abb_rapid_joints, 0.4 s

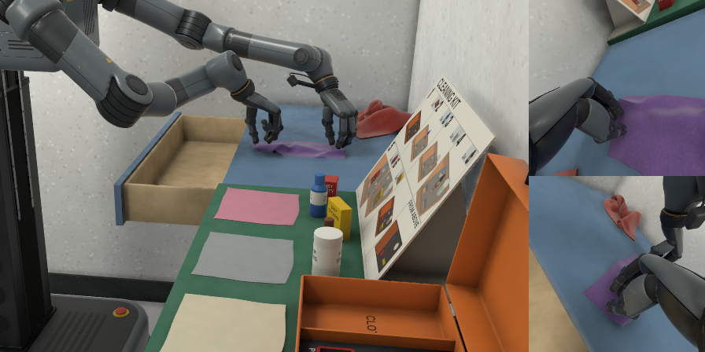R joints 46 17 -67 90 18 -66 56, 556 120 828, 2 2 -100, 90 43 2, 16, tips 17 29 125, 25 61 125, 6 61 124, -13 40 67. L joints 57 25 -44 49 71 -50 -25, 750 123 827, 1 -2 -100, -72 70 -3, 13, tips 17 -32 124, 25 -62 125, 6 -62 125, -13 -40 67. Torso joints 652. Base. Camera 684 -1485 1336, -7 93 -36, 100 9 3
T_ROB_R: MoveAbsJ [46.2,17.3,-67.3,90.4,17.6,-65.8,56.5], vmax, fine, tool0;
T_ROB_R: g_MoveTo 16.0;
T_ROB_R: Set_thumb [16.7,28.6,124.9];
T_ROB_R: Set_index [24.8,61.1,124.6];
T_ROB_R: Set_middle [5.6,61.0,124.4];
T_ROB_R: Set_ring [-13.1,40.3,66.8];
T_ROB_L: MoveAbsJ [56.9,25.1,-43.7,49.0,70.6,-50.3,-25.0], vmax, fine, tool0;
T_ROB_L: g_MoveTo 13.1;
T_ROB_L: Set_thumb [16.5,-32.2,123.6];
T_ROB_L: Set_index [24.8,-62.0,125.3];
T_ROB_L: Set_middle [5.6,-61.6,125.1];
T_ROB_L: Set_ring [-13.1,-40.2,66.7];
Set_torso [651.7];
Set_base [0.0,0.0,0.0];

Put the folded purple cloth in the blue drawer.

T_ROB_R: MoveAbsJ [45.4,21.6,-61.6,94.8,20.8,-66.3,56.4], vmax, fine, tool0;
T_ROB_R: g_MoveTo 12.0;
T_ROB_R: Set_thumb [16.9,32.8,123.3];
T_ROB_R: Set_index [24.6,61.3,124.6];
T_ROB_R: Set_middle [5.6,61.1,124.4];
T_ROB_R: Set_ring [-13.1,40.2,66.9];
T_ROB_L: MoveAbsJ [48.6,36.1,-42.3,71.8,62.8,-52.7,-1.1], vmax, fine, tool0;
T_ROB_L: g_MoveTo 12.0;
T_ROB_L: Set_thumb [16.8,-32.8,123.6];
T_ROB_L: Set_index [24.8,-61.5,124.9];
T_ROB_L: Set_middle [5.6,-61.4,124.5];
T_ROB_L: Set_ring [-13.1,-40.2,65.9];
Set_torso [653.2];
